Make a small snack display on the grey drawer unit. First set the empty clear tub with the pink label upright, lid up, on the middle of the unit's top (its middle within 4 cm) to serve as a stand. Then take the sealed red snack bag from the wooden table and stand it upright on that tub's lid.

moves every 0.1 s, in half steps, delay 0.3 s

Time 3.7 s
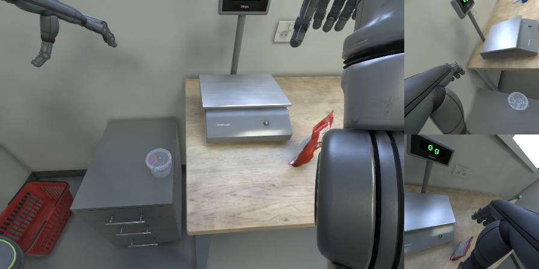C545 R551522343500600500565500576114t518487647i525624648m505625649r485625645l467623622e537528263 L417553377498600498436497424114t518544625i525346625m505345626r485345622l464351600e339538316

L512588517497498510500e509562549
L514594518497498510500e513574552
L518600518497496510500e515586552
L520604516497496510500
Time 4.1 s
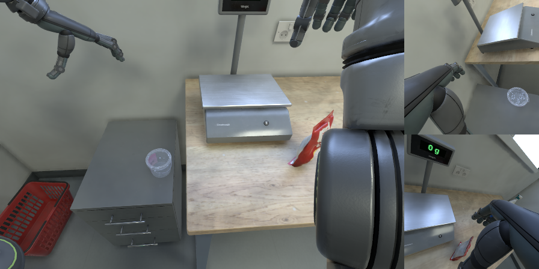C545 R550522343500600500565500576114t518487647i525624648m505625649r485625645l467623622e537528263 L418565381493600495437492423114t518544625i525346625m505345626r485345622l464351600e340545322

L525606513499496508500
L529606511499496508500
L531608507501496506500
L536608504501496506500
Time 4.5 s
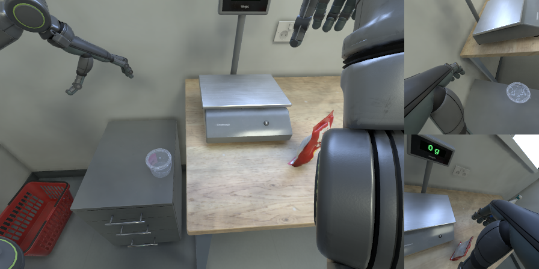C545 R550522343500600500565500576114t518487647i525624648m505625649r485625645l467623622e537528263 L421581384488599493439487422114t518544625i525346625m505345626r485345622l464351600e342556329

L538606500
L541604496504496502500
L543600492504496502500
L545596488504494500500
